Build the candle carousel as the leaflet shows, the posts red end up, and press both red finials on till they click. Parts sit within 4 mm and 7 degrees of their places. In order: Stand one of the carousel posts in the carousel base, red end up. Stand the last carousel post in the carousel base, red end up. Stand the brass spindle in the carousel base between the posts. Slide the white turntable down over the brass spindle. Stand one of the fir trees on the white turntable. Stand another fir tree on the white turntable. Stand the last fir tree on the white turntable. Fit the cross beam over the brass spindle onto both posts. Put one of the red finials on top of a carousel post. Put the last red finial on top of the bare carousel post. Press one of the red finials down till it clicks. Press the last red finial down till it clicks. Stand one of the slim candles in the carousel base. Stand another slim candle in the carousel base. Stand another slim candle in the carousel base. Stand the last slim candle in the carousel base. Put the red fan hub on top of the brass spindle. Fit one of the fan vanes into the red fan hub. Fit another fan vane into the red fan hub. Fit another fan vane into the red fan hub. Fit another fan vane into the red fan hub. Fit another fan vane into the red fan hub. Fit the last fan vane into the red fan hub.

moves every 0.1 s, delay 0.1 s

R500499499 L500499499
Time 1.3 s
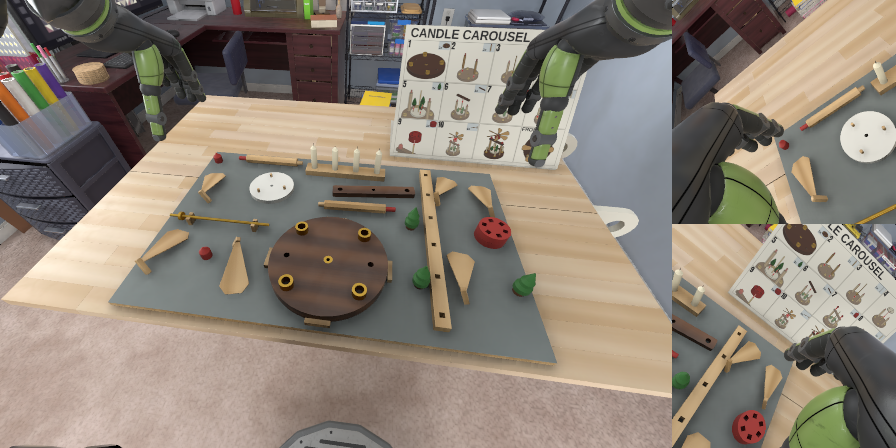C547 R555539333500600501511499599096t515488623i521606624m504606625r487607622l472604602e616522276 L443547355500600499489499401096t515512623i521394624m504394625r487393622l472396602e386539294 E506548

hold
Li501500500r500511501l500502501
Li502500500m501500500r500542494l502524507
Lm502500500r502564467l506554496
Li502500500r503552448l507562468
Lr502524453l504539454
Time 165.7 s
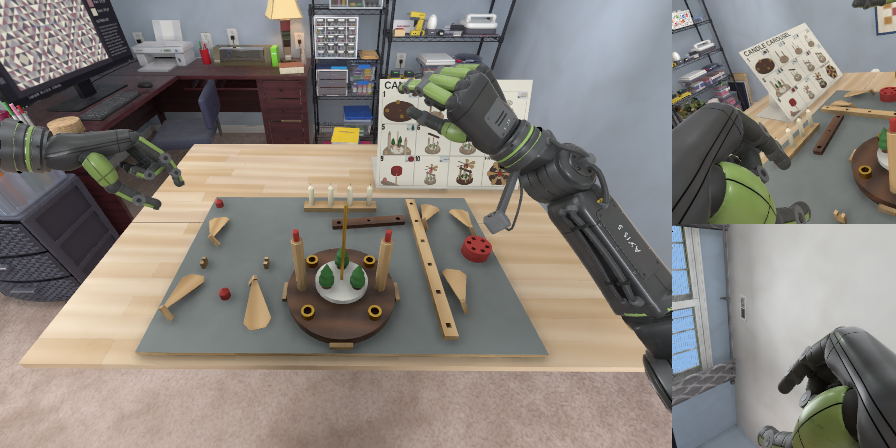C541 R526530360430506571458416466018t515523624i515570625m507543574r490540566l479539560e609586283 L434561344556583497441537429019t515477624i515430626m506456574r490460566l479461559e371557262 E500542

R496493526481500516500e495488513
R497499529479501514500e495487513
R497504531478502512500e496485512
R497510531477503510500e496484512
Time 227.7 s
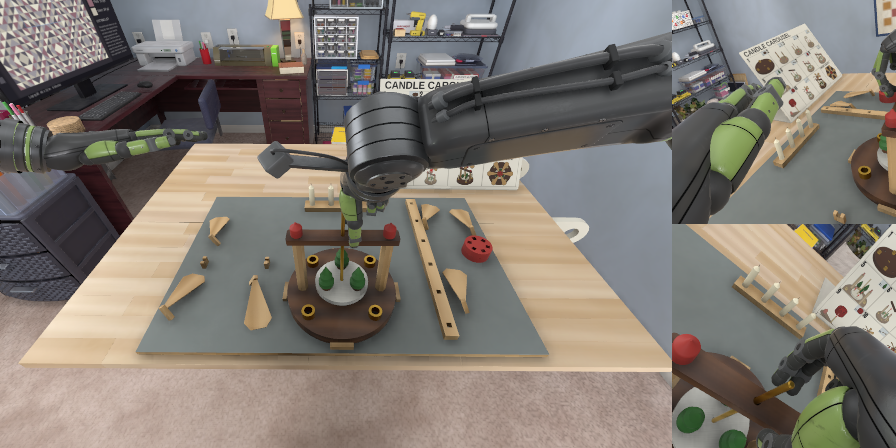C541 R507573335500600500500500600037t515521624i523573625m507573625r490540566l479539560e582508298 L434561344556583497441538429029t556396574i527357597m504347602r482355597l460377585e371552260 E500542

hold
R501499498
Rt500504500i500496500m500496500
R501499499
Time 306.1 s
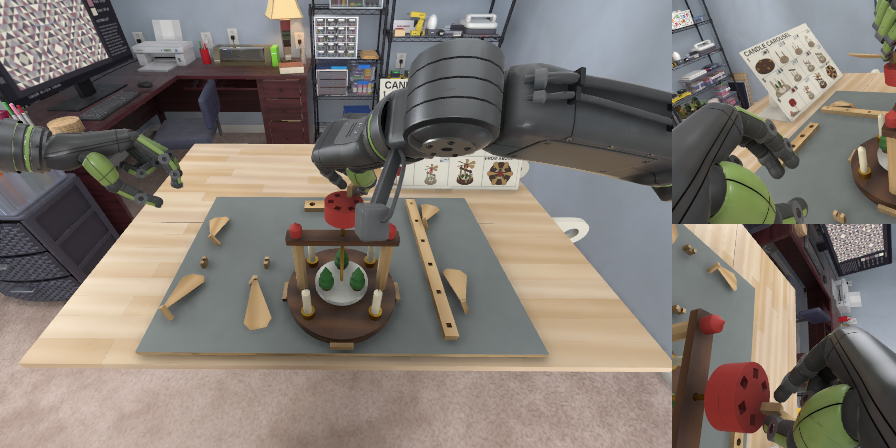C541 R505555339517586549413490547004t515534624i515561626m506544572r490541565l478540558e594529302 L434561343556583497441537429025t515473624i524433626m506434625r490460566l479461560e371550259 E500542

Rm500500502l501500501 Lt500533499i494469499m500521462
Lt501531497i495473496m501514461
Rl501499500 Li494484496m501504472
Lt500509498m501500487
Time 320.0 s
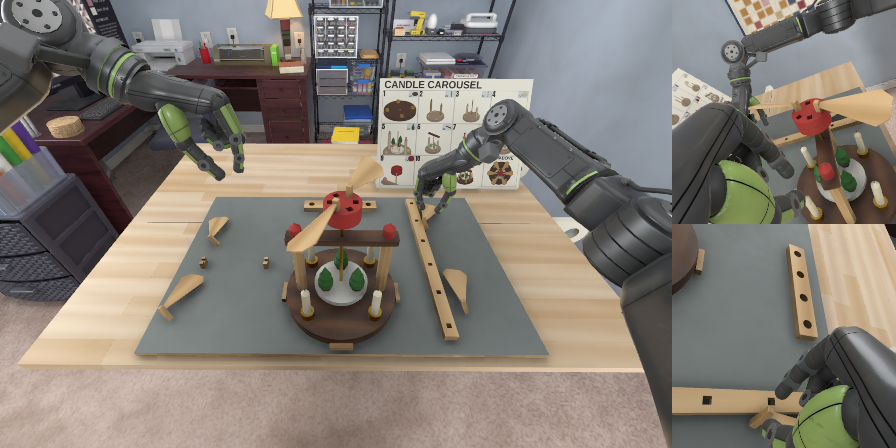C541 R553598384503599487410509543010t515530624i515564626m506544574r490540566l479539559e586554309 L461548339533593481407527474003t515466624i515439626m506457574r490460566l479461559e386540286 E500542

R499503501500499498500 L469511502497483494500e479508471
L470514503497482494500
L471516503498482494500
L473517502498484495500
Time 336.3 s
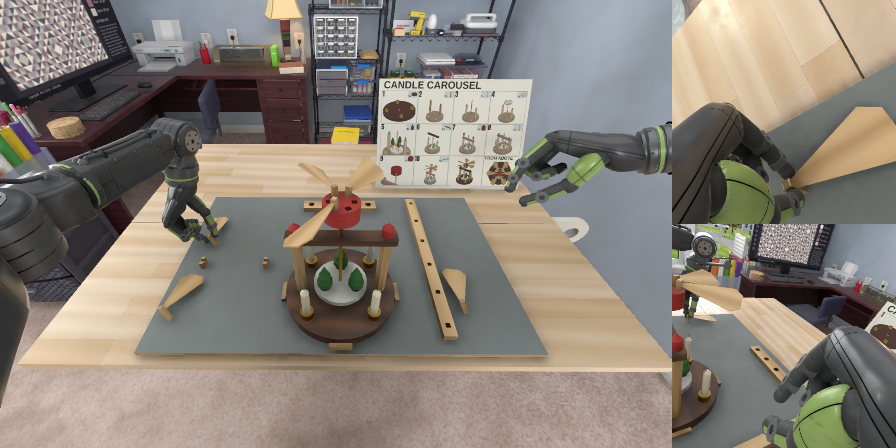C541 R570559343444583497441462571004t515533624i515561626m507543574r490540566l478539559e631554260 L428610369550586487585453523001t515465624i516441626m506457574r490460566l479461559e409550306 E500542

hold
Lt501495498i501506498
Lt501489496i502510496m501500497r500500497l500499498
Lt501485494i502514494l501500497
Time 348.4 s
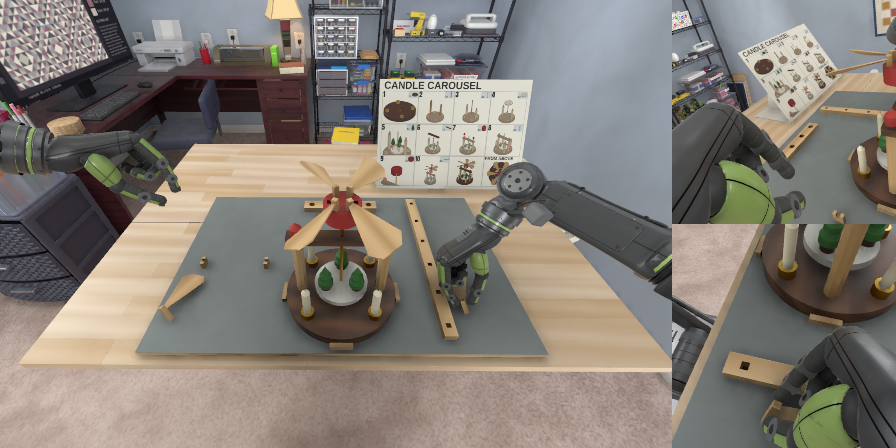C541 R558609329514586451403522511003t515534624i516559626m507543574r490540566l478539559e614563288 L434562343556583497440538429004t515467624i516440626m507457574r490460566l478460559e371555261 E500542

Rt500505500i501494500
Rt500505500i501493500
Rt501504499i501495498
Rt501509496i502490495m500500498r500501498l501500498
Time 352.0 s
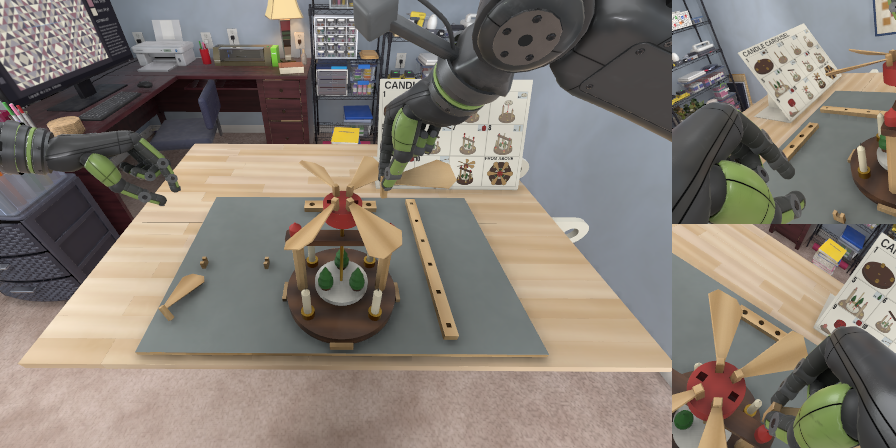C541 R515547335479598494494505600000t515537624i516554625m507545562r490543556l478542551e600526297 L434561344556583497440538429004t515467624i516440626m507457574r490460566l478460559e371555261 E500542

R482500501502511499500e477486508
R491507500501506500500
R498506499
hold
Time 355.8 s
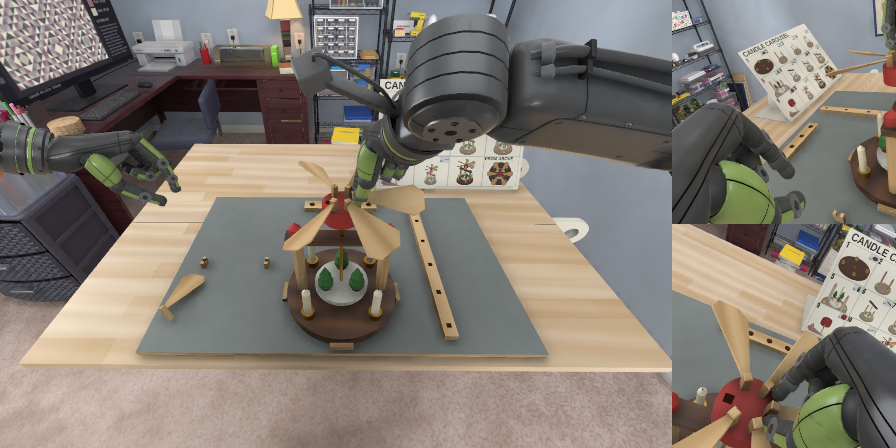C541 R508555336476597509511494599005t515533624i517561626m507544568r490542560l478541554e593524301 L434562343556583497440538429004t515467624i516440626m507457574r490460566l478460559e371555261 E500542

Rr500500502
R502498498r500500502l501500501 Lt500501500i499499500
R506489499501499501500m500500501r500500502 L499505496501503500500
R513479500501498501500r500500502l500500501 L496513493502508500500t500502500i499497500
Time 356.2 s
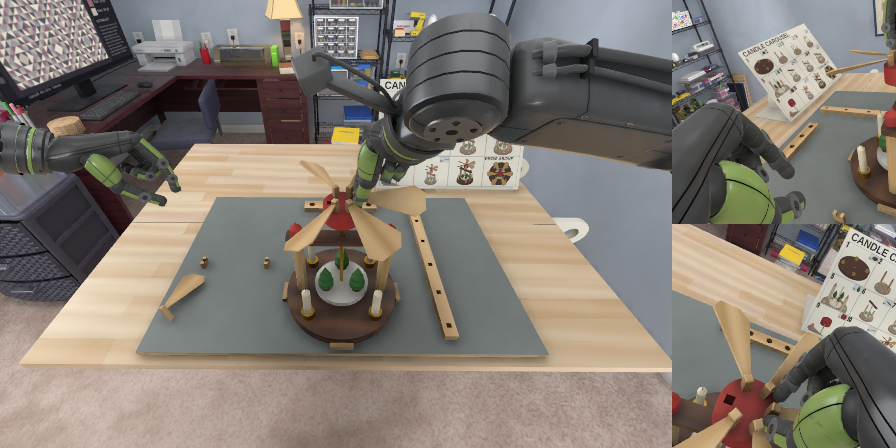C541 R508554335476597509511494599005t515533624i516561625m506544572r490541562l479540557e593524301 L434562343556583497440538430004t515467624i515439626m507457574r490460566l478460559e371555261 E500542

R526479502503493503500m500500502r500499503l500500501 L494520491503512500500i500498500
R539486503504487504500r500500502l500500501 L493525489504516500500t501502500i500497500
R547493504505484505500i499500500r500500502l500500501e550525465 L492527488504517501500t500502500e502507505
R548496504506483506500m500500501r500500501e547527460 L492527488504517501500t500501500i500499500e503506506
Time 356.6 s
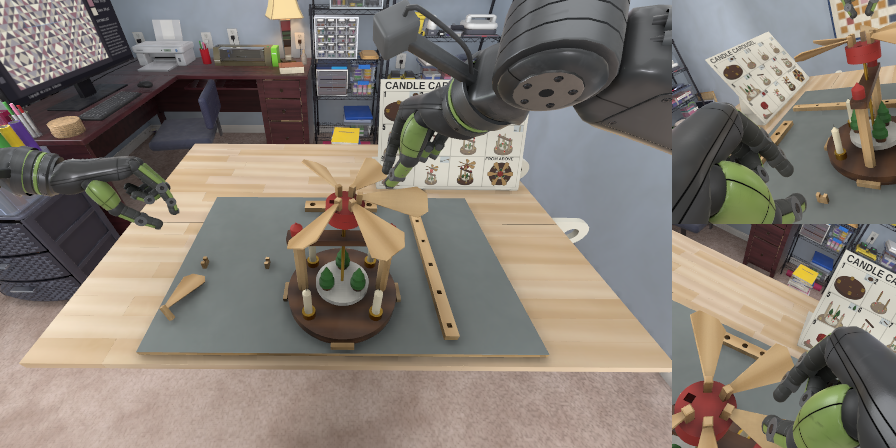C541 R521547337470595509497489599004t515533624i516561625m506544573r490541565l478540558e606527294 L431572339555583490428542445008t515469624i515437626m507456574r490460566l478460559e372558261 E500542

R547500504506482506500 L491527488505517500500
R546504504505482506500 L490528488504518500500
R546507505505483506500 L490528488504518500500
R547509505506483506500 L491527488504517500500
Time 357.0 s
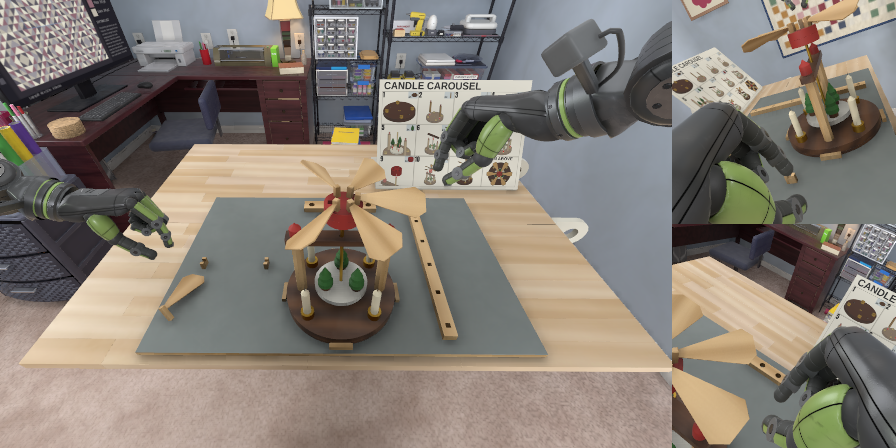C541 R540548340459591507472480594004t515533624i515561625m506544574r490541566l478539559e623540276 L426585334551584482416545469009t515470624i515436626m507456574r490460566l478460559e373562264 E500542

R546512505506483506500 L491527488503517501500
R544515504505483505500 L491527488503517501500
R541518504504483505500 L491526489503516500500
R537518504504484505500 L492523490503514500500
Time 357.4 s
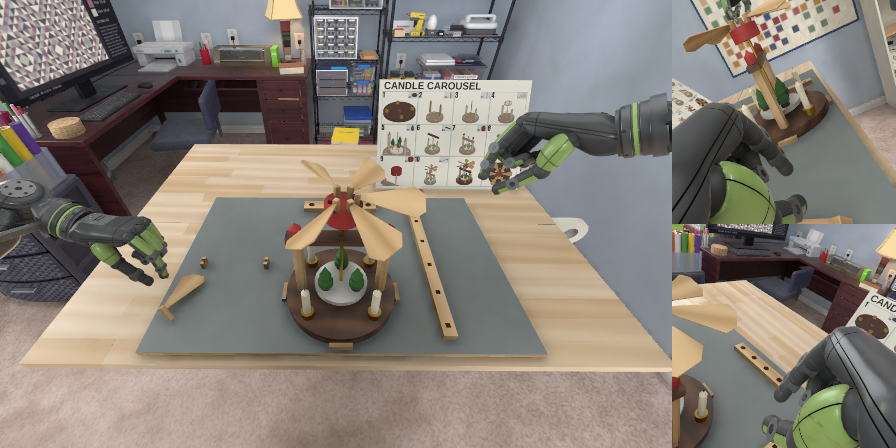C541 R559554342450586502452470582004t515533624i515561625m506544574r490541566l478539559e630548262 L421597329546585474411546493009t515470624i515436626m507456574r490460566l478460559e376567269 E500542

R529514502504487504500 L494517492503511500500
R520509500504491503500 L496511494502508500500
R510504499 L497505496
R503501499 L499501498500502501500
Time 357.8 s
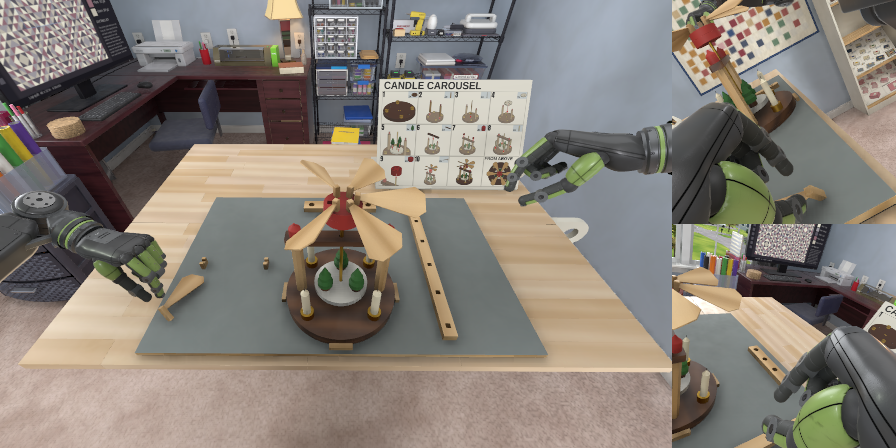C541 R571559343444583498441462572004t515533624i515561625m506544574r490541566l478539559e631552259 L419604326542586471412546508009t515470624i515436626m507456574r490460566l478460559e378570272 E500542

R499499499500499500500
L501499499500500500500
hold
hold
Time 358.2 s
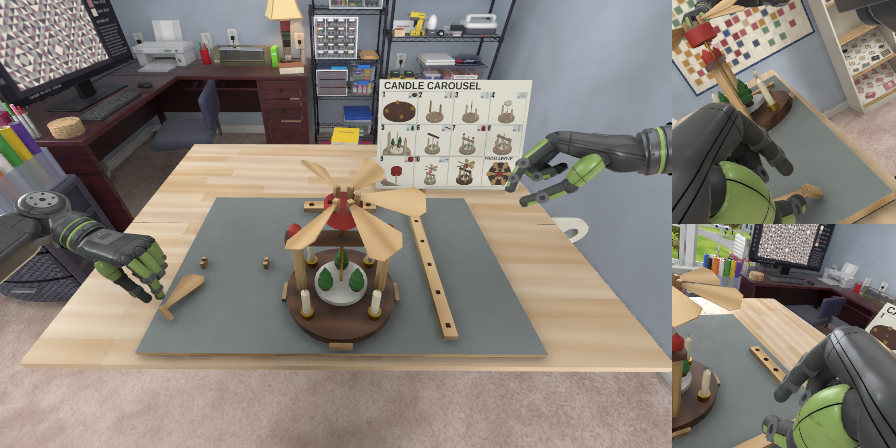C541 R571559344444583498441462571004t515533624i515561625m506544574r490541566l478539559e631552260 L419604326542586470412546509009t515470624i515436626m507456574r490460566l478460559e378570272 E500542

hold
L499499499
R499499499
hold
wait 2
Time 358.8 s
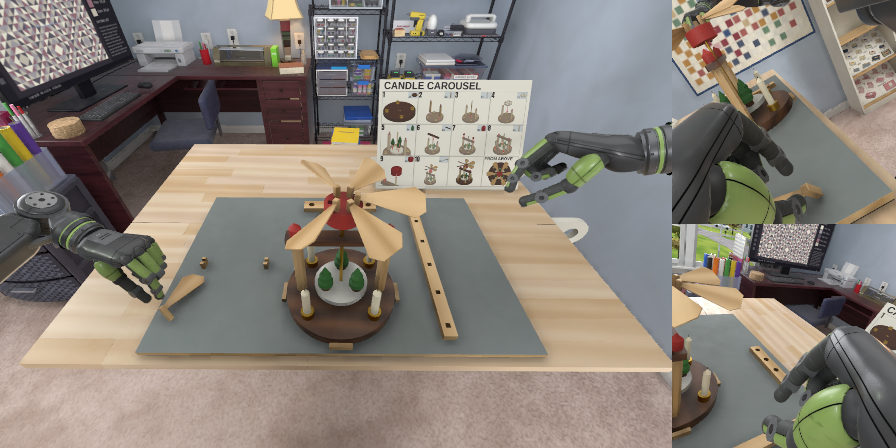C541 R571559344444583498440462571004t515533624i515561625m506544574r490541566l478539559e631552260 L419604326542586470412546509009t515470624i515436626m507456574r490460566l478460559e378570272 E500542

R500499498 L503505497
L506512495e499501498
L507514494
L506511495
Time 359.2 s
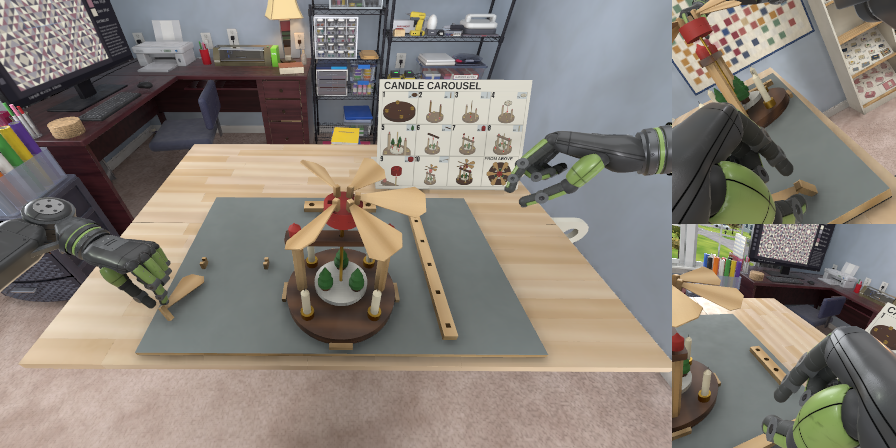C541 R571559343444583498440462571004t515533624i515561625m506544574r490541566l478539559e631552260 L420608325542586470412546509009t515470624i515436626m507456574r490460566l478460559e378570272 E500542

L503506497
hold
hold
Lt500495500i500505500
hold
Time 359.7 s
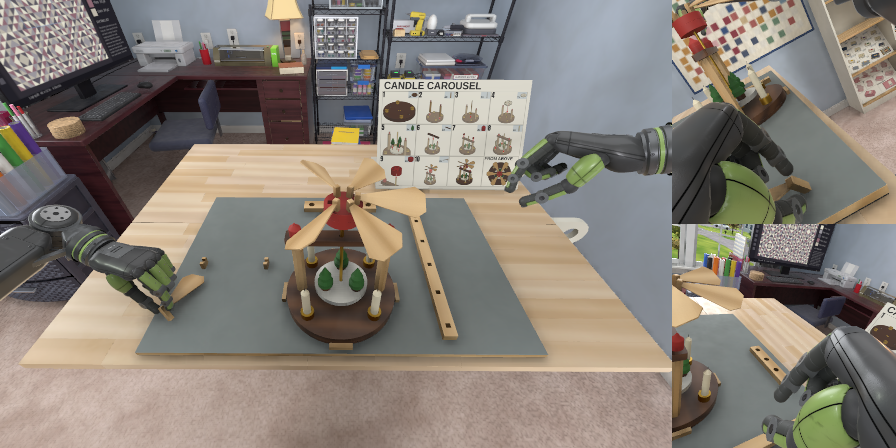C541 R571559343444583498440462571004t515533624i515561625m506544574r490541566l478539559e631552260 L421610324542586470412546509009t515470624i515436626m507456574r490460566l478460559e378571271 E500542

Li500506500
Lt500496500i501506500
Lt500496500i501506500
Lt500496500i501506499
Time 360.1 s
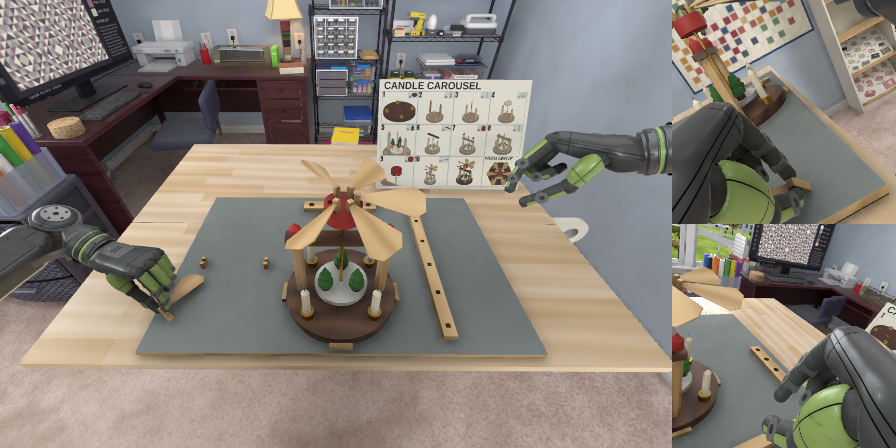C541 R571559343444583498440462571004t515533624i515561625m506544574r490541566l478539559e631552260 L421610324542586470412546509000t515465624i516443626m507456574r490460566l478460559e378571271 E500542

Lt500497499
Lt501492497i502509496m500500498r500499498l501500499
Lt501486495i502513495m500500497r500500497l501500497
Lt502486495i502514495m500500497
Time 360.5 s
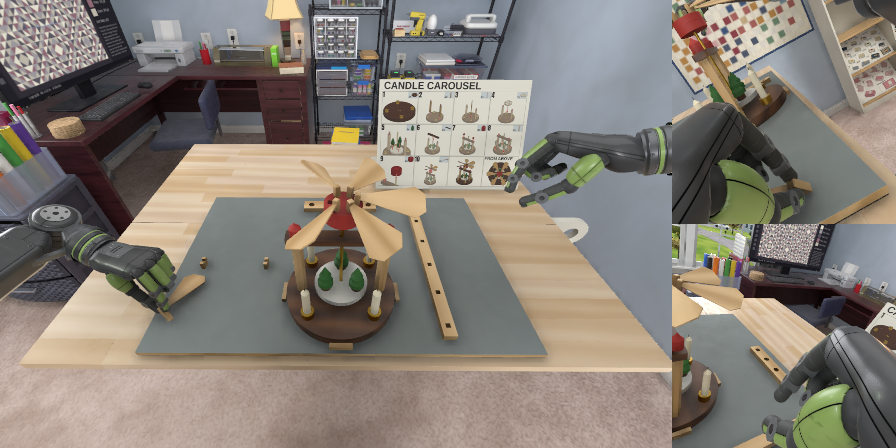C541 R571559343444583498440462571004t515533624i515561625m506544574r490541566l478539559e631552260 L421610324542586470412546509000t515464624i517446626m507456573r490460565l479460559e378571271 E500542

Lt502486495i502514495m500500497r500500497
Lm500500497r500500497l501500498
Lm500500497l501499498
Lm500500497r500500497l500499498
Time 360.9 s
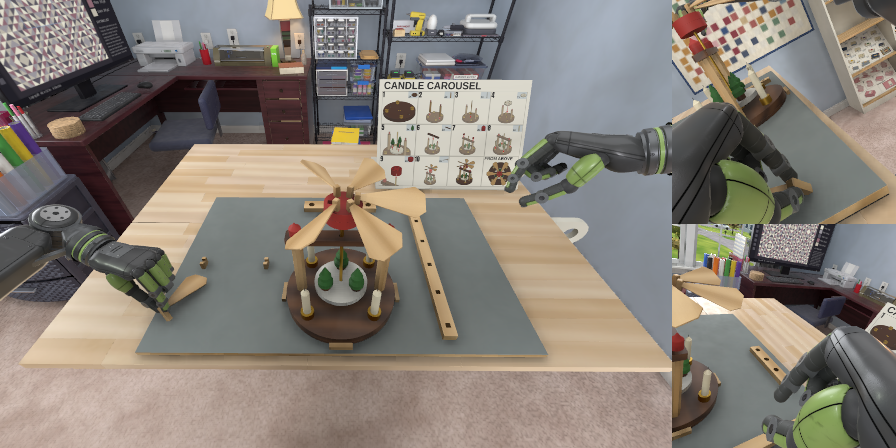C541 R571559343444583498440462571004t515533624i515561625m506544574r490541566l478539559e631552260 L421610324542586470412546509000t515463624i517445626m507456569r490460561l479460555e378571271 E500542

hold
L501498499m500500497r500499497l500500498
L501488499500499500500
L502478499500498500500m500500497l500499498
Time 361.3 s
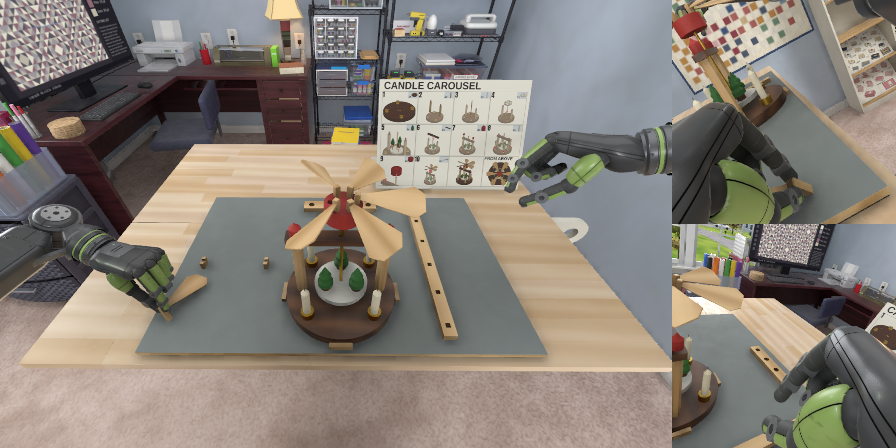C541 R571559343444583497440462571004t515533624i515561625m506544574r490541566l478539559e631552260 L422610324542586470412546509000t515463624i517445626m507456566r490459558l479459553e378571271 E500542

L509474500500493502500r499499498
L516474501500487504500
L520474501500484505500m500499499r499499499l500499499
L523475501499483505500
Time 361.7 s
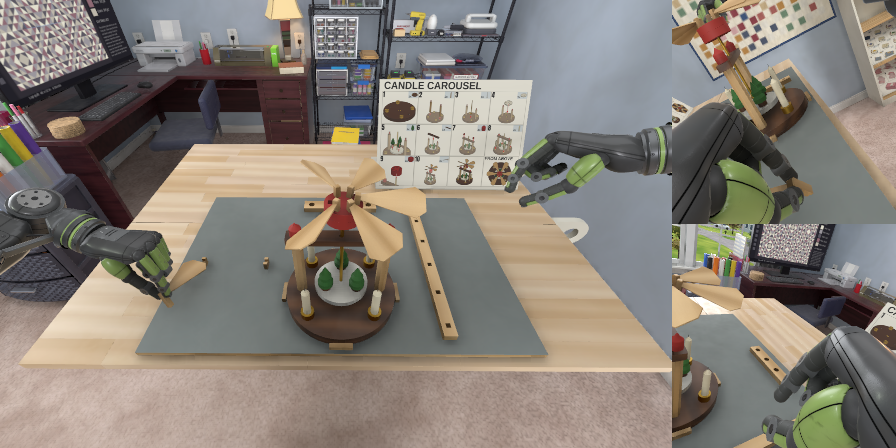C541 R571559343444583497440462571004t515533624i515561625m506544574r490541566l478539559e631552260 L427599325541588476409542496000t515463624i517445626m507456564r490458556l478458552e375567267 E500542

L524474502499482505500m500499499r500498499
L523474502500482505500
L523475502500482505500
L524475502500482505500
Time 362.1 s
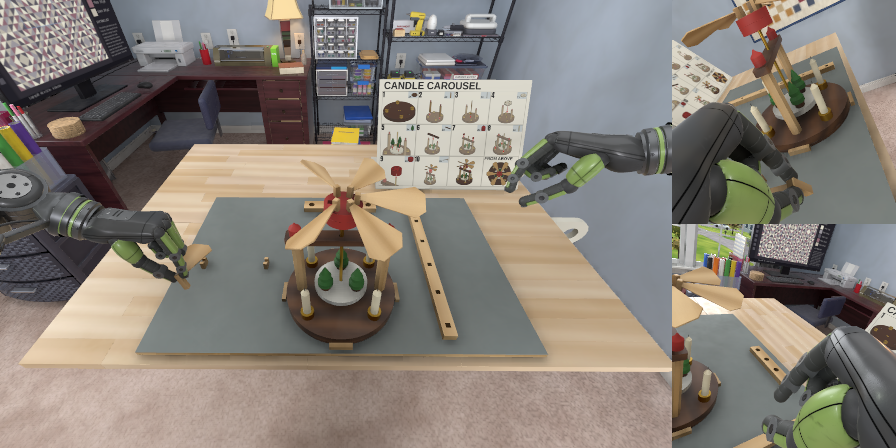C541 R571559343444583497440462571004t515533624i515561625m506544574r490541566l478539559e631552260 L437588326539591485410534472000t515463624i517445626m507455563r490457556l478458551e371561260 E500542

L525476502499482505500
L525477502499482506500
L526477502499482506500e501489507
L527478503499482505500
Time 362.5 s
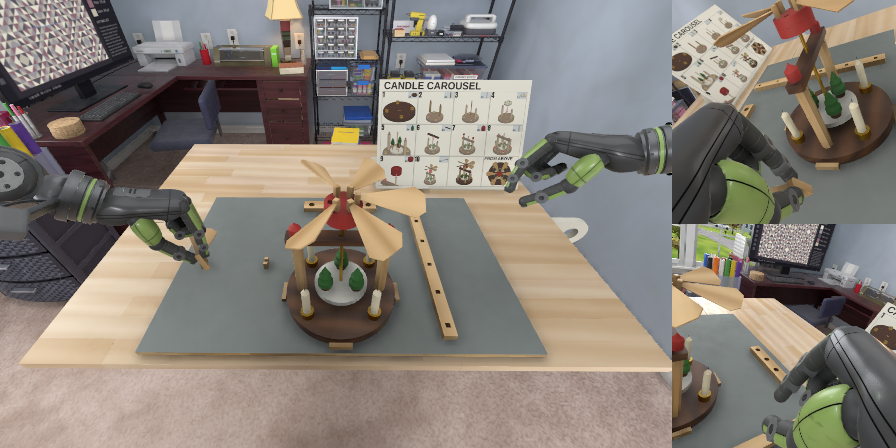C541 R571559344444583497440462571004t515533624i515561625m506544574r490541566l478539559e631552260 L448578328533594494418525448000t515463624i517445626m507455563r490457556l478458551e370557259 E500542

L527478503499482505500
L527479502499482506500
L527479502499482506500
L527478503498481505500t503487496
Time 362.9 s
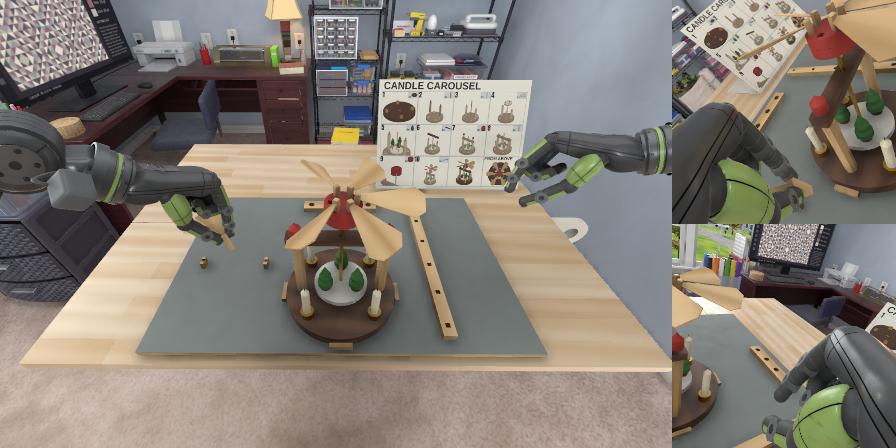C541 R571559344444583497440462571004t515533624i515561625m506544574r490541566l478539559e631552260 L459570330524597500433517427000t515463624i517445626m507455563r490457556l478458551e373553268 E500542

L527478503498481505500
L528479503499482506500
L528480503499482506500
L528481503498482506500e537471536
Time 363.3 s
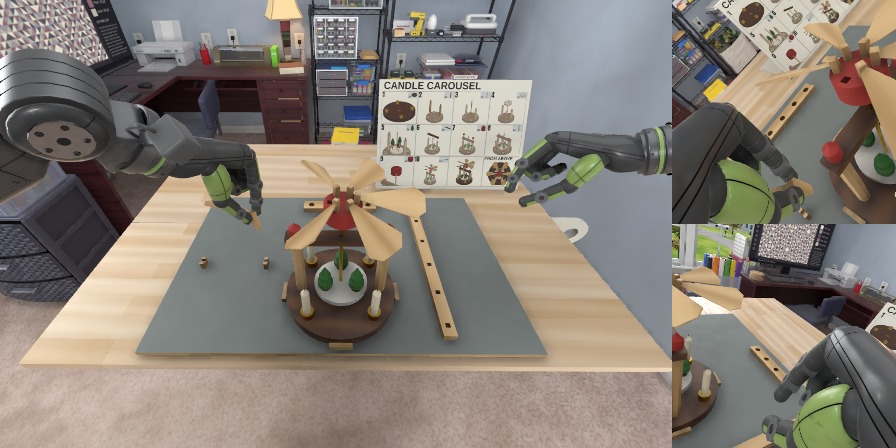C541 R570559343444583497440462571004t515533624i515561625m506544574r490541566l478539559e631552260 L471561332515599503455510411000t515463624i517445626m507455563r490457556l478458551e383546284 E500542

L529482503498482505500e541468532
L530483503498482506500
L530484503498483506500
L530485503498483506500
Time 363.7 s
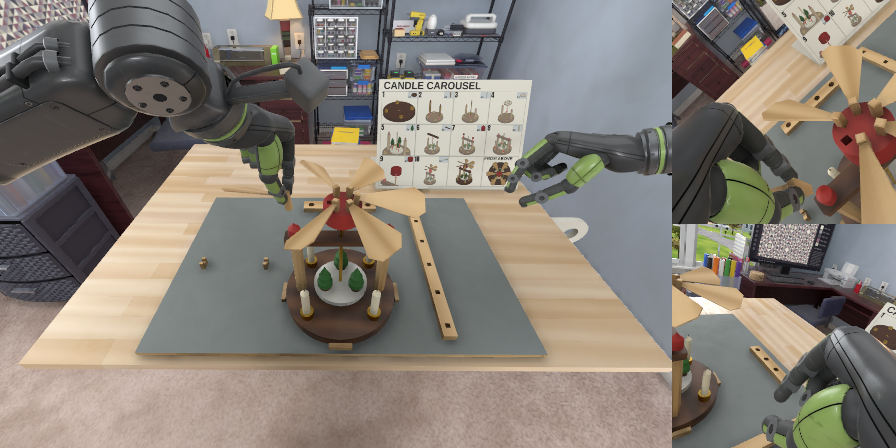C541 R570559343444583498440462571004t515533624i515561625m506544574r490541566l478539559e631552260 L484553334505600503480504402000t515463624i517445626m507455563r490457556l478458551e401533299 E500542

L528486503498484506500e547464509
Re500497500 L525488503499485505500e541461500
L517496502500489503500e528473498
L509504500500494502500e516487499
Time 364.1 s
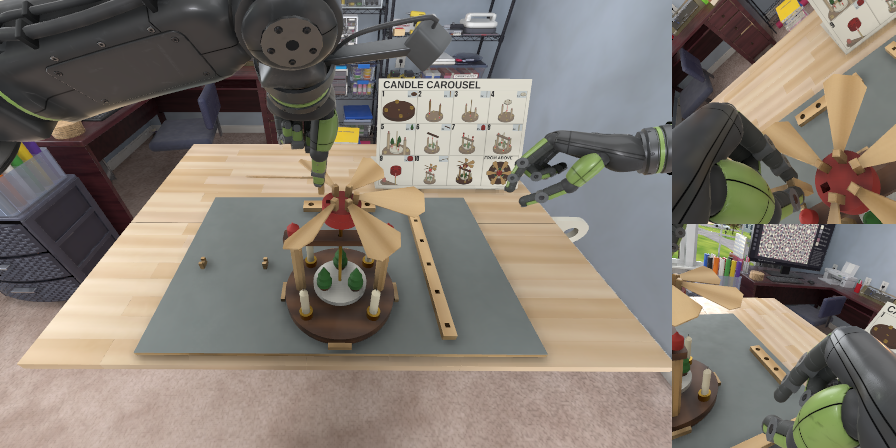C541 R570559343444583497440462571004t515533624i515561625m506544574r490541566l478539559e630552259 L495548336496600500504501400000t515463624i517445626m507455563r490457556l478458551e421517303 E500542

L502505500
hold
hold
hold
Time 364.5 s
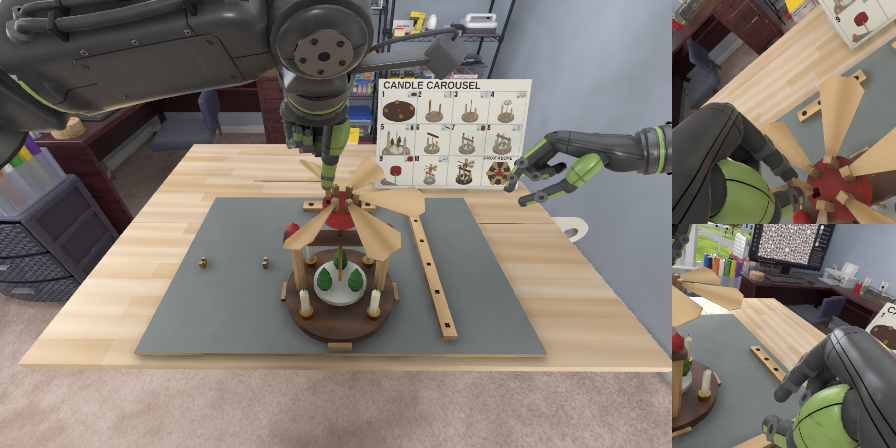C541 R570559343444583497440462571004t515533624i515561625m506544574r490541566l478539559e631551259 L497550336494600500507501400000t515463624i517445626m507455563r490457556l478458551e425514303 E500542

L500502497502501501500
L501505496504501502500
L500506497503500502500
L499505499
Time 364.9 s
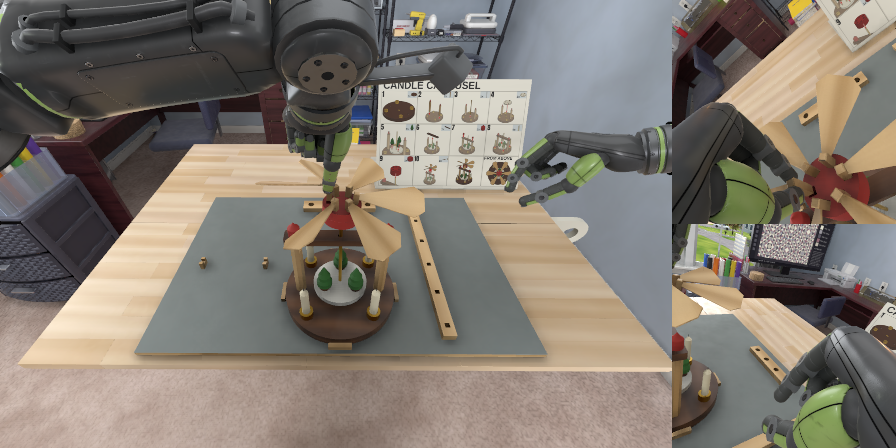C541 R570559343444583498441462571004t515533624i515561625m506544574r490541566l478539559e631551259 L497552336492600504506504400000t515463624i517445626m507455563r490457556l478458551e425514303 E500542

L499504499501500500500
L499505499
L498506499500500500500
L498506499
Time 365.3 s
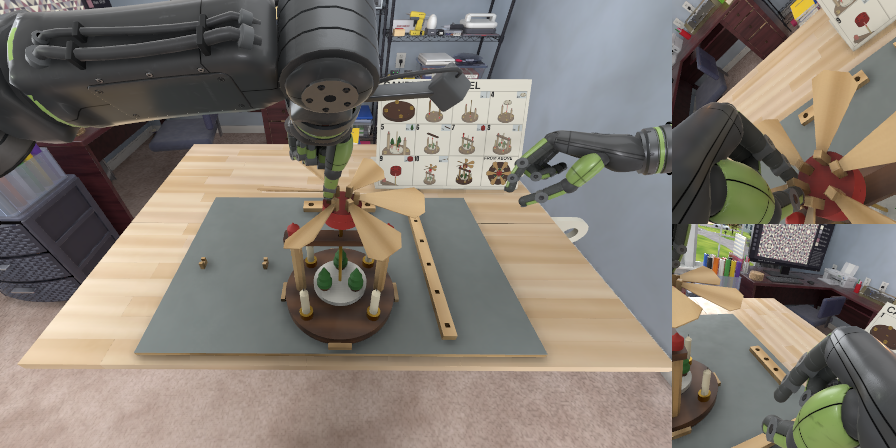C541 R570559343444583497441462571004t515533624i515561625m506544574r490541566l478539559e631551259 L497554336492600505506505400000t515463624i517445626m507455563r490457556l478458551e426515304 E500542

L499504499
hold
hold
hold
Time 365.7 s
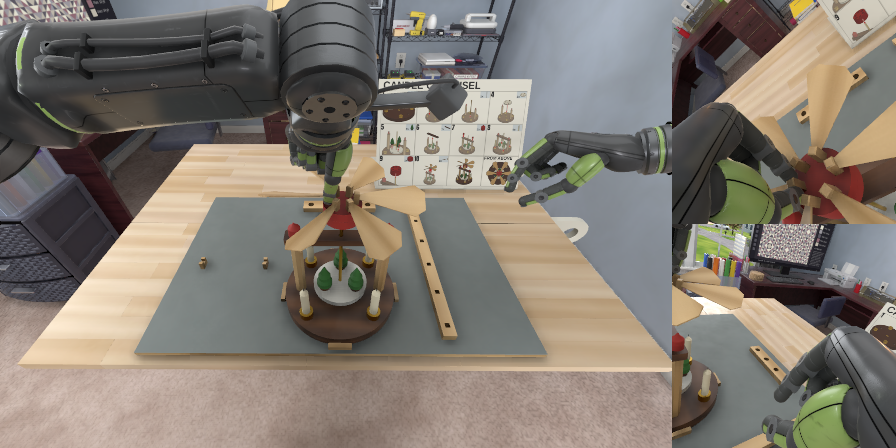C541 R570559343444583497440462571004t515533624i515561625m506544574r490541566l478539559e631551259 L497556336492600504506505400000t515463624i517445626m507455563r490457556l478458551e425516304 E500542

hold
L498499498t504487495
L497499499
hold
hold
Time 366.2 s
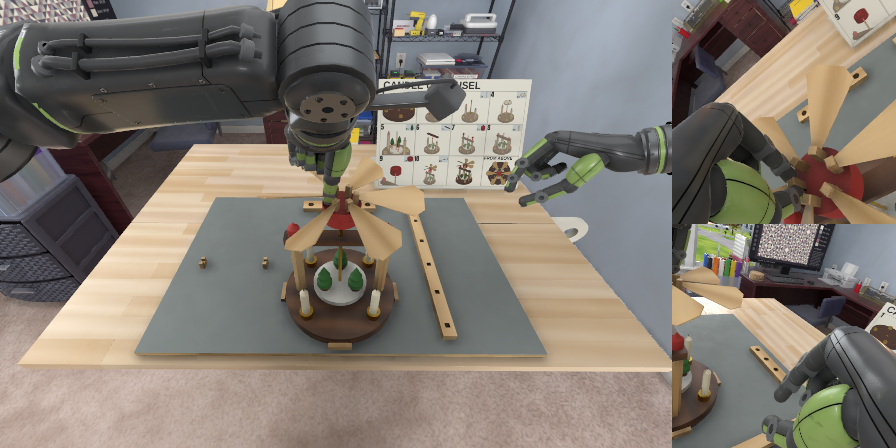C541 R570559343444583498441462571004t515533624i515561625m506544574r490541566l478539559e631551259 L497556336492600504506505400000t517463624i517445626m507455563r490457556l478458551e425516304 E500542

hold
hold
hold
L499499499500502500500t501487496
L499499499500504500500
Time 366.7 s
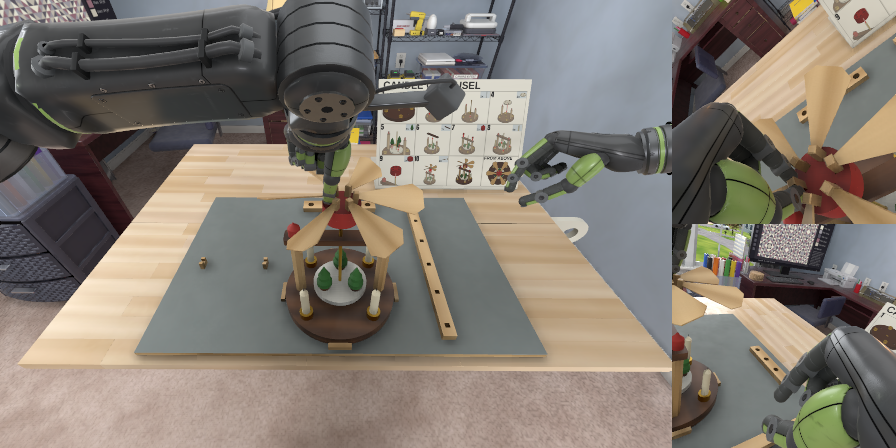C541 R570559343444583497441462571004t515533624i515561625m506544574r490541566l478539559e631551259 L497556336492600504506505400000t517463624i517445626m507455563r490457556l478458551e425516304 E500542

L498499499500504500500
L498499499500504500500
hold
L499499499
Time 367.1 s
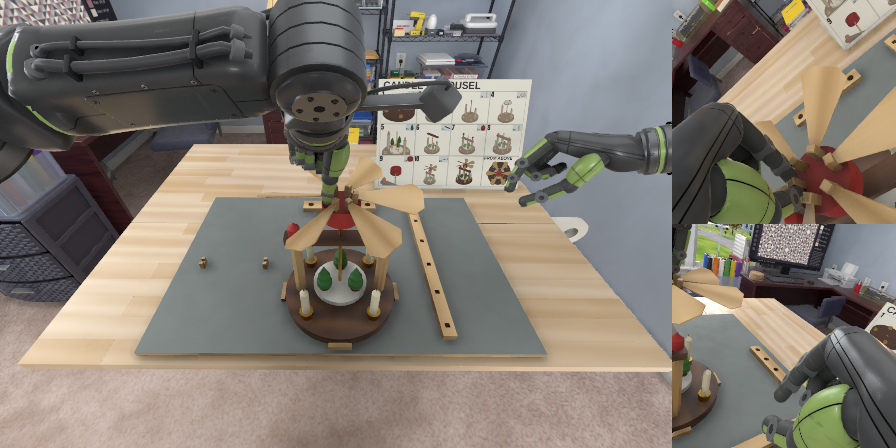C541 R570559343444583497441462571004t515533624i515561625m506544574r490541566l478539559e631551259 L497556336492600504500504400000t516463624i517445626m507455563r490457556l478458551e423517304 E500542

R499499499
hold
Lt501490497i501511496
Lt500497499i500504499
L499499498t500501500i500499500
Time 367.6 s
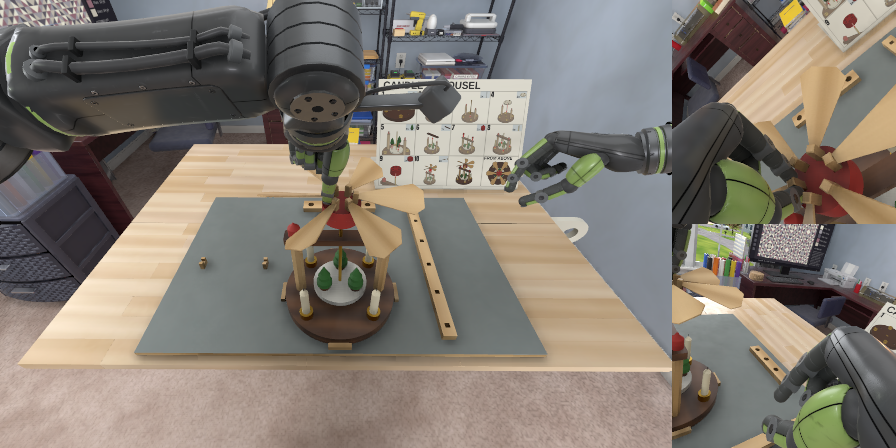C541 R570559343444583498441462571004t515533624i515561625m506544574r490541566l478539559e631551259 L497556336492600504500504400000t516463624i516445626m507455563r490457556l478458551e423517304 E500542

Lt500503500i500497500
L499499498t500504500i500496500
hold
Li500498500
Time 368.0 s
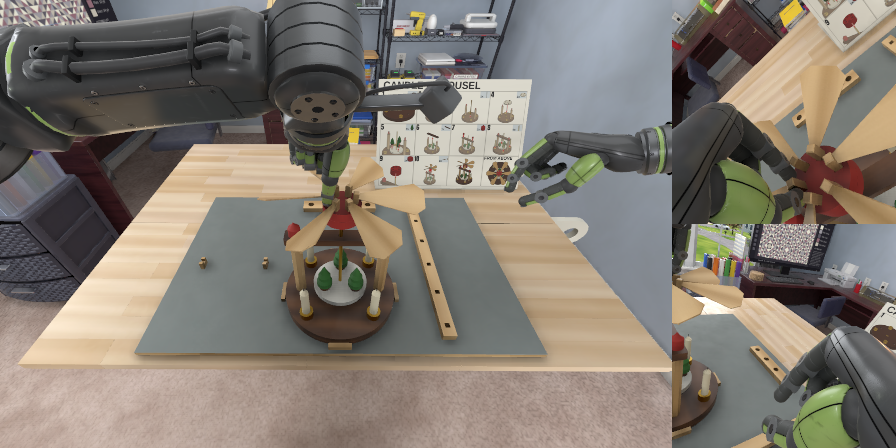C541 R570559343444583497441462571004t515533624i515561625m506544574r490541566l478539559e631551259 L497556336492600504500504400002t516466624i516443626m507455563r490457556l478458551e423517304 E500542

Lt500499500i500497500m500500502r500501502l500501501
Li500498499m500501507r500502506l501502505
L497493499m500501505r500502504l501503505
L495482499501501499500t499500500i499500500m500503505r500503504l500501504
